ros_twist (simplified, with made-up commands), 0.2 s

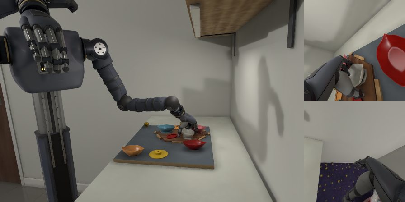R 579 -98 1257, 0 -1 -100, 100 -1 0, 96, tips 15 -12 123, 21 106 124, 4 106 125, -13 107 122, -28 104 102. L 411 554 870, -31 14 -94, -40 -92 0, 57, tips 15 2 124, 15 -95 125, 6 -43 73, -10 -40 62, -22 -39 57. Base. Camera 1072 -217 1250, -76 62 -19, 64 77 -6

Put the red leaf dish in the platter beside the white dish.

right_twist: {linear: {x: 0.000, y: 0.000, z: 0.000}, angular: {x: 0.00, y: 0.00, z: 0.00}}
right_gripper: {position: 0.096}
right_thumb: {thumb_x: 0.000, thumb_y: 0.000, thumb_z: 0.000}
right_index: {index_x: 0.000, index_y: 0.000, index_z: 0.000}
right_middle: {middle_x: 0.000, middle_y: 0.000, middle_z: 0.000}
right_ring: {ring_x: 0.000, ring_y: 0.000, ring_z: 0.000}
right_little: {little_x: 0.000, little_y: 0.000, little_z: 0.000}
left_twist: {linear: {x: 0.003, y: -0.002, z: 0.068}, angular: {x: 0.00, y: 0.00, z: 0.02}}
left_gripper: {position: 0.057}
left_thumb: {thumb_x: 0.000, thumb_y: 0.000, thumb_z: 0.000}
left_index: {index_x: 0.000, index_y: 0.000, index_z: 0.000}
left_middle: {middle_x: 0.000, middle_y: 0.000, middle_z: 0.000}
left_ring: {ring_x: 0.000, ring_y: -0.003, ring_z: 0.007}
left_little: {little_x: 0.000, little_y: 0.000, little_z: 0.000}
cmd_vel: {linear: {x: 0.000, y: 0.000}, angular: {z: 0.00}}
